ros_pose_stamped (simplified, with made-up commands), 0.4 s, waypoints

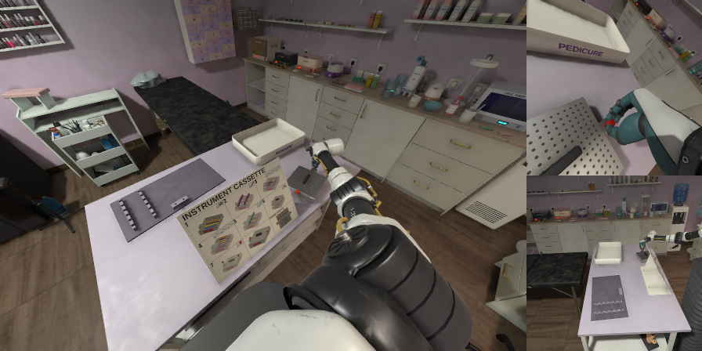R 416 -729 72, 3 5 -100, 70 -71 -2, 6, tips 15 35 124, 23 55 125, 6 58 125, -10 43 56, -22 42 51. Base. Head -40 45. Camera 53 -58 713, 54 -45 -71, -64 -77 0
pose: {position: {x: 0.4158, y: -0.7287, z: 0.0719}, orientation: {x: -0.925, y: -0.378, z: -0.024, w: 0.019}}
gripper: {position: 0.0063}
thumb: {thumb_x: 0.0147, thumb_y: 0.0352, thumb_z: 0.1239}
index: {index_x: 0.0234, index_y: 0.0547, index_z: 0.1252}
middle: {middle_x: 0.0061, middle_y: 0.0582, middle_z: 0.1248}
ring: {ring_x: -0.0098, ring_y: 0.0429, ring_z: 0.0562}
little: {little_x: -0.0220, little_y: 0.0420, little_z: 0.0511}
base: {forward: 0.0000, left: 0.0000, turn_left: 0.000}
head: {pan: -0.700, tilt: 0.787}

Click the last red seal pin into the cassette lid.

pose: {position: {x: 0.4126, y: -0.7260, z: 0.0530}, orientation: {x: -0.925, y: -0.378, z: -0.023, w: 0.020}}
gripper: {position: 0.0000}
thumb: {thumb_x: 0.0178, thumb_y: 0.0615, thumb_z: 0.1128}
index: {index_x: 0.0213, index_y: 0.0416, index_z: 0.1201}
middle: {middle_x: 0.0050, middle_y: 0.0448, middle_z: 0.1182}
ring: {ring_x: -0.0107, ring_y: 0.0435, ring_z: 0.0555}
little: {little_x: -0.0217, little_y: 0.0420, little_z: 0.0512}
base: {forward: -0.0001, left: 0.0002, turn_left: 0.000}
